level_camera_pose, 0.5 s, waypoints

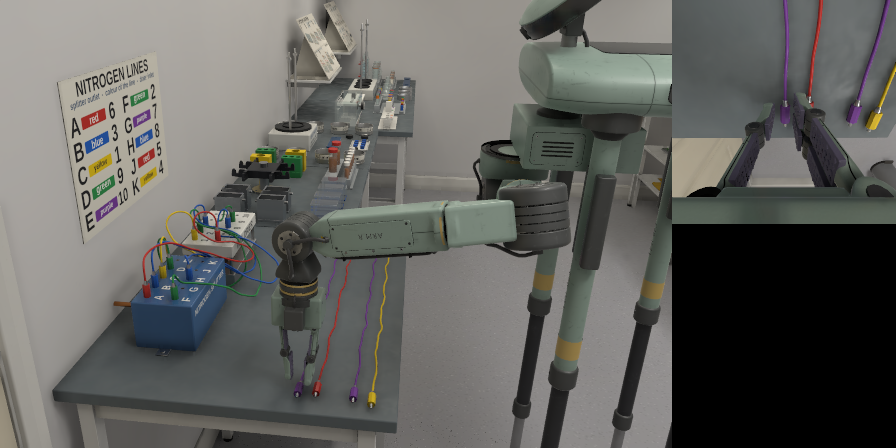R -59 644 892, -1 100 -6, 99 0 -14, 22. Base. Camera 1443, 0 38 92, 100 -1 0
R485661473499600494599500486022 B500500500

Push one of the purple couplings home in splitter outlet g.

R485666473499600494599500488022
